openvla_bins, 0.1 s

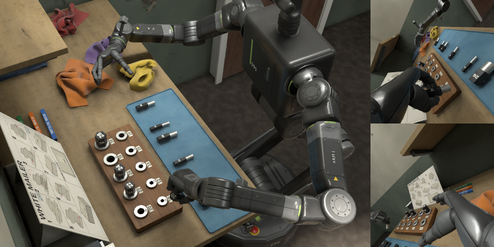R -251 -172 1556, 41 82 -39, -87 24 -42, 96, tips 15 -12 123, 21 106 124, 4 106 125, -13 107 122, -28 104 102. L -17 208 1269, -35 62 70, 41 78 -47, 20, tips 16 -29 124, 24 -63 125, 7 -64 125, -10 -41 57, -22 -41 51. Base. Camera 1227, 3 -65 -76

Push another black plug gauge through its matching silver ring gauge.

128 128 128 128 128 128 255 128 128 128 128 128 128 128 128 128 128 128 128 128 128 128 118 125 127 116 116 136 15 128 128 128 128 128 128 128 128 128 128 128 128 128 128 128 128 128 128
